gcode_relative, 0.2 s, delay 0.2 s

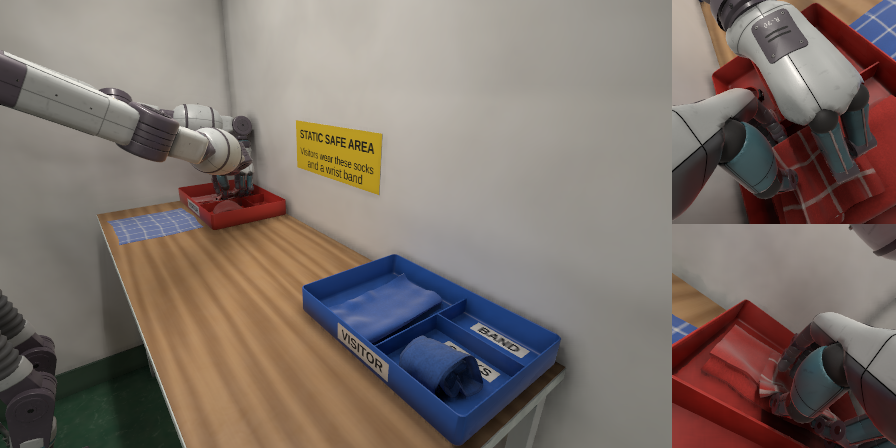R 738 282 53, 6 31 -95, -2 95 31, 35, tips 22 30 153, 30 86 155, 6 86 155. L 816 281 59, -6 31 -95, 2 95 31, 35, tips 22 -31 153, 30 -86 155, 6 -86 155. Base. Camera 266 -1160 477, 55 75 -36, 81 -59 1

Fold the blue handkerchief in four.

T1 G91 G1 X0.0 Y0.0 Z0.0 A0.0 B0.0 C0.0 S35.1
T2 G91 G1 X0.1 Y-0.1 Z-0.4 A0.0 B0.0 C0.0 S34.9
